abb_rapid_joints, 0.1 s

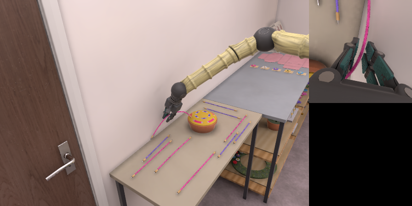R joints 95 19 56 72 76 52 -17, 985 -95 105, 43 -12 -89, 89 -11 45, 19. Torso joints 743. Base. Camera 282 865 847, 56 -68 -48, -79 -61 -8
MoveAbsJ [95.1,18.5,55.9,71.9,76.0,52.4,-17.3], vmax, fine, tool0;
g_MoveTo 18.6;
Set_torso [742.7];
Set_base [0.0,0.0,0.0];

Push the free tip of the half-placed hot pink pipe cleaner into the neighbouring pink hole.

MoveAbsJ [95.2,17.3,54.8,72.3,75.0,51.0,-22.9], vmax, fine, tool0;
